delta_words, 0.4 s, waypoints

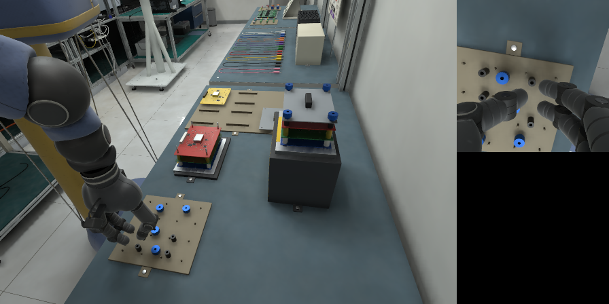R -251 482 328, -1 100 1, -99 -1 10, 12, tips 0 -18 176, 15 17 178, -15 17 178. Base. Camera 538, -4 62 78, 100 7 0

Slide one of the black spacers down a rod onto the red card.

R right 2 down 30 near 3t500500500i500499499m500501499 B500500500
